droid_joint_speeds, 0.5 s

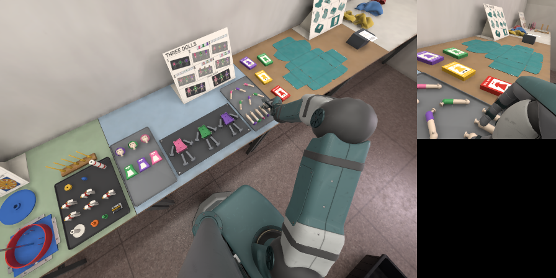R joints -39 52 98 -18 45, 556 453 888, -2 54 -84, 100 9 3, 9, tips 15 29 125, 15 64 126, 6 44 74. Torso joints 673. Base. Head 53 66. Camera -24 221 1601, 24 33 -91, 80 -60 0

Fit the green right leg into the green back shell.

[0.18, 0.15, -0.27, 0.06, 0.30, 0.90, 0.000, 0.000, 0.000, 0.000, 0.000, 0.000, 0.000, 0.000, 0.000, 0.000, 0.000, 0.000, 0.000, 0.00, 0.00]
